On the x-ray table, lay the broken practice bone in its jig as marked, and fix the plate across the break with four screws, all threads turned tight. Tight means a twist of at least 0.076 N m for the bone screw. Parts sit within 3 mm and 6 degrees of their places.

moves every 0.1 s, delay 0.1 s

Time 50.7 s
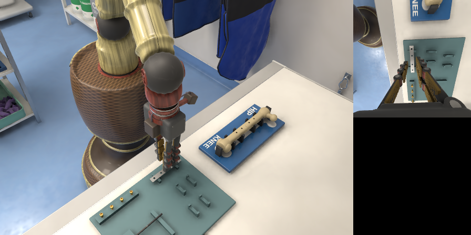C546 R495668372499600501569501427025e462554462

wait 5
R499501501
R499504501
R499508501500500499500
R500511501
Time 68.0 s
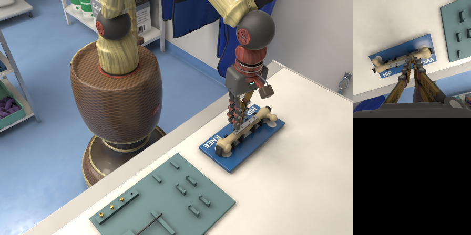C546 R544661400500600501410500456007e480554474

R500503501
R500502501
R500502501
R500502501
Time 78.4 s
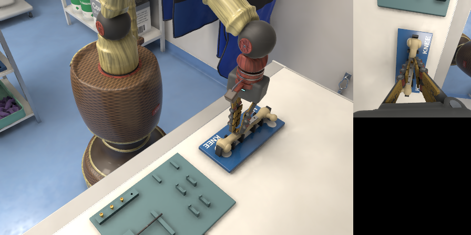C546 R546666400500600500409500541014e481556473

R496499501499439500500
R496499501500443500500
R498498500500464500500
hold
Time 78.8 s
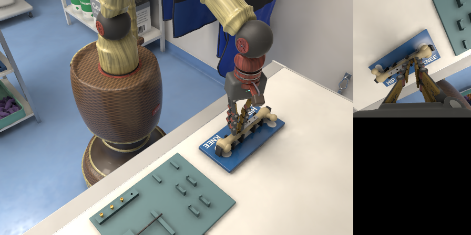C546 R544666400500600501408500460014e480556473

R499498501499498500500
Re505497496
R500498501500500500500
R500498501
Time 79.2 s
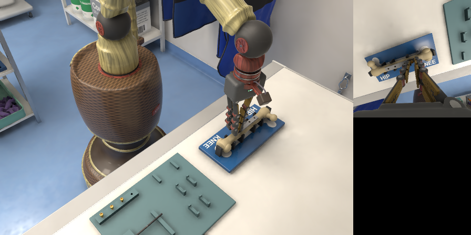C546 R544666400500600500410500456014e480555473

R500499501500500500486
R499498502
hold
hold
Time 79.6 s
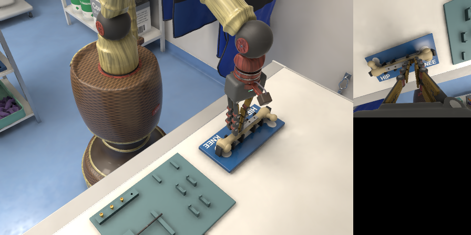C546 R544666400500600500410500456014e480555473

hold
hold
hold
hold
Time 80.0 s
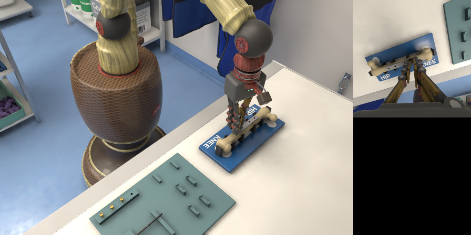C546 R544666400500600500410500456008e480555473

R500499501500504500500
R501499501500525500500
R502499501500547500500
R502499501500558500500
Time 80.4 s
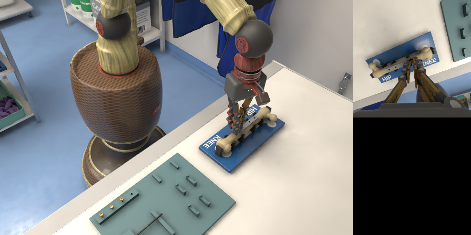C546 R545666400500600500405500470007e480555473

R502499500500560500500
R502499500500561499500
R502499499500561499500
R501499499500561499500
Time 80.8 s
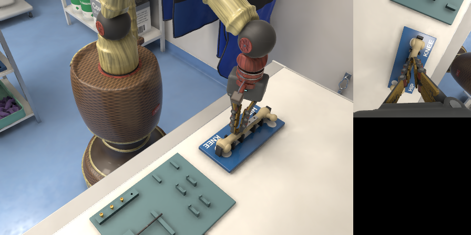C546 R546666400500600500421500562007e481556473

R501499498501560500500
R500499498501560500500
R499499498500561500500
R498499498500561500500
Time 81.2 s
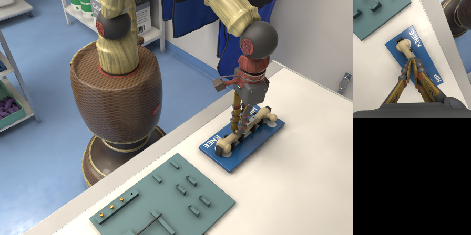C546 R547666398499600500498500600007e482557472

R498499498500561499500
R497499499500561499500
R497499499500560500500
R497499500501560500500
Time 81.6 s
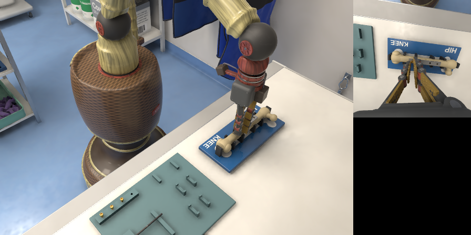C546 R546666397500600500576500565007e481557471

R496499501501561500500
R496499501500561500500
R496499502500561500500
R496499503500560500500
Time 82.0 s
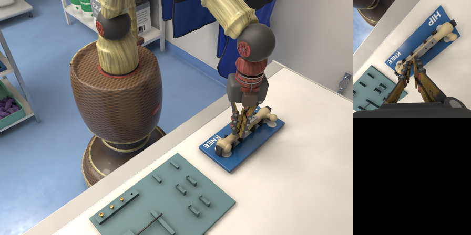C546 R545666397500600500598500482007e481557471

R497499503500560500500
R497499504500561500500
R498499504500561500500
R499499504500561500500
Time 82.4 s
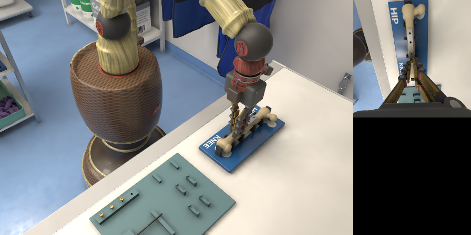C546 R544666398500600500548500412007e480556472

R499499504500560500500
R500499504500560499500
R501499504500557499510
R500499503500537500507
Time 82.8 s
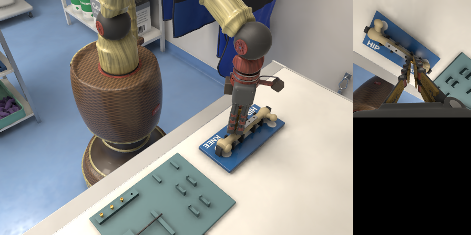C546 R544666399500600500463500407007e480556473

R500499501
hold
Re503497497
hold
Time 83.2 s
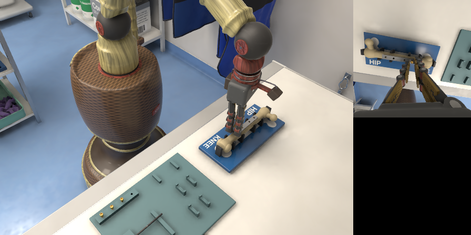C546 R544666399499600500444500417014e480556473

R499498501500496500500
R499498500500476500500
R499497499500453500500
R499498498500442500500
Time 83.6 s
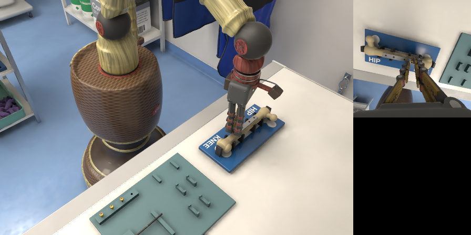C546 R544666399499600500456500410014e480556473

R499498498499440500500
R500498498499439500500
R501498498500439500500
R501498498500439500500
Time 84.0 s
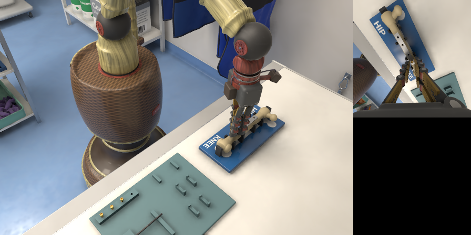C546 R544666398500600500550500413014e481556472

R502498499500439500500
R502498500499440500500
R503499501499440501500
R503499501500439501500
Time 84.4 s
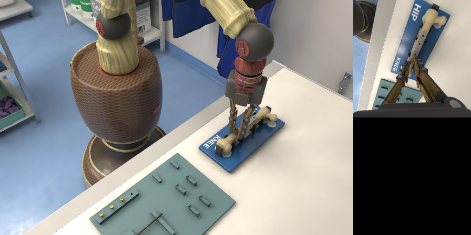C546 R545666397500600500599500484014e481557471

R503498502500439500500
R502498502500439500500
R501498503500440500500
R501498504500440500500
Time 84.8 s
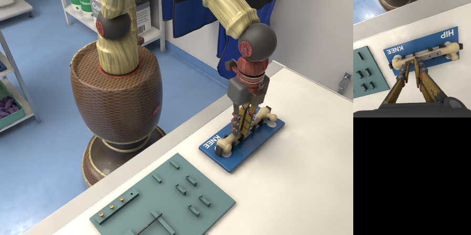C546 R546666397500600500575500567014e482557471

R501498504499439500500
R501498505499439500500
R500498505500439500500
R499498504500440500500
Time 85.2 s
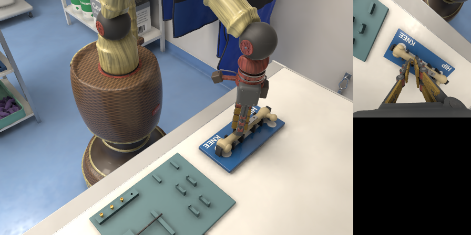C546 R547666399500600500496500600014e482557472

R498498503499440500500
R497498504499439500500
R497498504500439501500
R496499503500439501500
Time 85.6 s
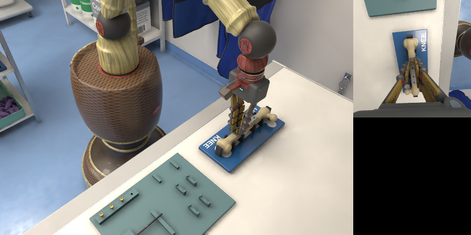C546 R546666400500600500420500560014e481556473

R496499502500440500500
R496498501500440500500
R496498500500443500500
R497499500500464500500
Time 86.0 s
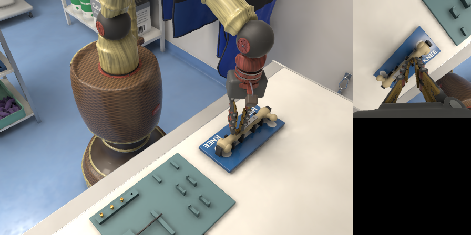C546 R545666400499600500403499477014e480556473

R499499501500486500500
Re503497497
hold
hold
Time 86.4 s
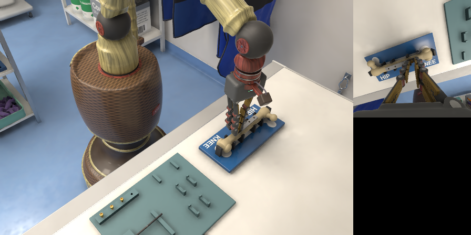C546 R544666400499600501410500456014e481555473

hold
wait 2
R499498501499500500486
hold
R500498501
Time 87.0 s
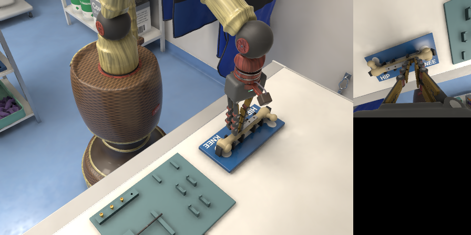C546 R544666400499600500410499456014e480555473

R500498500
hold
hold
hold
